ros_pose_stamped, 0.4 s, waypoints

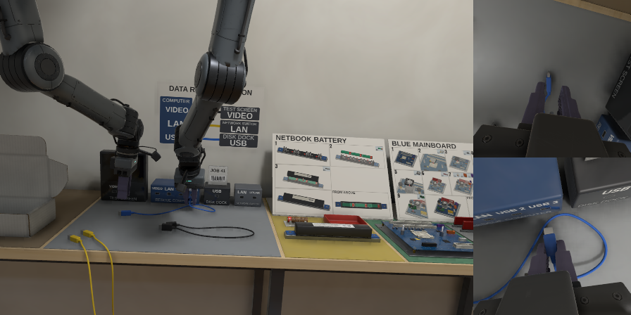R 436 -104 40, 44 0 -90, 0 -100 0, 15. L 372 102 72, -1 10 -100, 100 4 0, 23. Base. Camera -668 -209 411, 98 -4 -19, -3 -100 5
right_pose: {position: {x: 0.4356, y: -0.1039, z: 0.0398}, orientation: {x: 0.974, y: 0.001, z: 0.227, w: 0.000}}
right_gripper: {position: 0.0147}
left_pose: {position: {x: 0.3716, y: 0.1023, z: 0.0721}, orientation: {x: -0.691, y: -0.722, z: -0.033, w: 0.036}}
left_gripper: {position: 0.0227}
base: {forward: 0.0000, left: 0.0000, turn_left: 0.000}

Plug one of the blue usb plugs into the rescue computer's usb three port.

right_pose: {position: {x: 0.4535, y: -0.1053, z: 0.0392}, orientation: {x: 0.974, y: 0.001, z: 0.227, w: 0.000}}
right_gripper: {position: 0.0000}
left_pose: {position: {x: 0.3717, y: 0.1022, z: 0.0721}, orientation: {x: -0.691, y: -0.721, z: -0.033, w: 0.036}}
